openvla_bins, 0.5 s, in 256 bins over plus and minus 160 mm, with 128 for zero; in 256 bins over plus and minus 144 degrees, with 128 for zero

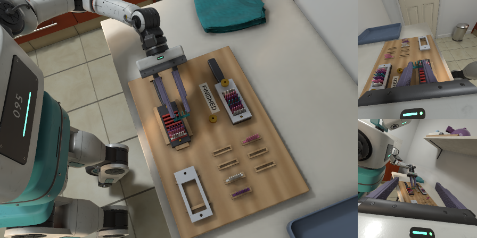R -144 246 474, 20 -87 46, 92 0 -39, 128. L 2 -23 838, 35 93 14, -93 36 -6, 33. Camera 849, -10 -42 -90

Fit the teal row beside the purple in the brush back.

128 128 128 128 128 128 255 113 144 145 128 128 128 59
